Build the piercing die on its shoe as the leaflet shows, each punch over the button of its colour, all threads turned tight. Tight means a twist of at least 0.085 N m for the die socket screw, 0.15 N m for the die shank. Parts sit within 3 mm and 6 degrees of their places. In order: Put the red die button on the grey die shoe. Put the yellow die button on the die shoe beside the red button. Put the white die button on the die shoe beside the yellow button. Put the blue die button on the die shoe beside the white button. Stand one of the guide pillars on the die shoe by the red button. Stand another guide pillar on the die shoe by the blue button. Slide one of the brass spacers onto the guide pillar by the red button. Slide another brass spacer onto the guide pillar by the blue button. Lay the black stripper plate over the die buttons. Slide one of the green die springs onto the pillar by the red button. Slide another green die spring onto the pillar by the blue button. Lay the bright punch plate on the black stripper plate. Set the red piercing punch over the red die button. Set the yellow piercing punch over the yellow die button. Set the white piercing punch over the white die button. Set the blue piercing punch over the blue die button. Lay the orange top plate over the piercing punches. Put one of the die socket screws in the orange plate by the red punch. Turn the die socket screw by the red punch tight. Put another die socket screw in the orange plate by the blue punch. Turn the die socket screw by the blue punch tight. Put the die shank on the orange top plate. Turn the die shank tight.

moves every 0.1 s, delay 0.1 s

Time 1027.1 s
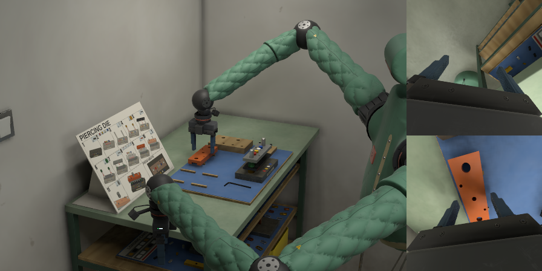C521 R494733804500600500590500457072e602617835 L462746635500600500501500600110e533700531

R501508499
R501503499
hold
hold
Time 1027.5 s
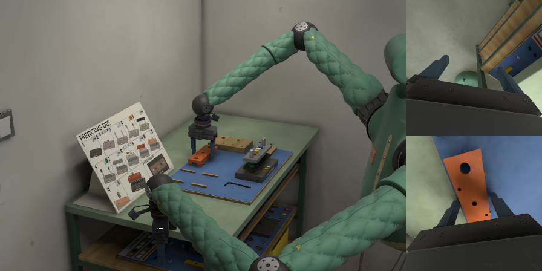C521 R494737804500600500590500457072e601618835 L462746636500600500501500600110e534700531

R502498500500500500460
R501498500500500500460
R501498499500500501460
R501497499500500501460
